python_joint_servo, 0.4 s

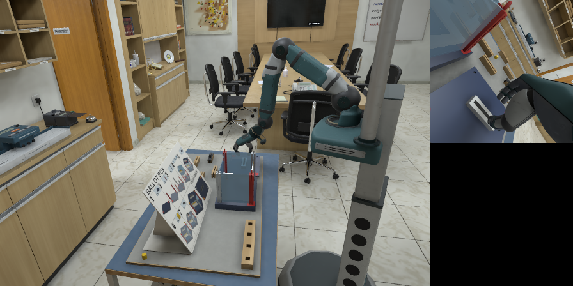R joints -4 48 126 -34 -25, 529 33 105, 10 -25 -96, 91 41 -1, 40, tips 15 19 124, 21 74 125, 5 74 125. Torso joints 817. Base. Camera -136 1274 807, 52 -75 -41, -83 -55 -4
arm.servo_j([-0.072, 0.838, 2.202, -0.585, -0.440])
arm.gripper.move(0.040)
arm.move_thumb(0.015, 0.019, 0.124)
arm.move_index(0.021, 0.074, 0.125)
arm.move_middle(0.005, 0.074, 0.125)
torso.move(0.817)
base.move(0.000, 0.000, 0.000)

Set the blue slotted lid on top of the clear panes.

arm.servo_j([-0.071, 0.874, 2.190, -0.611, -0.441])
arm.move_index(0.022, 0.074, 0.126)
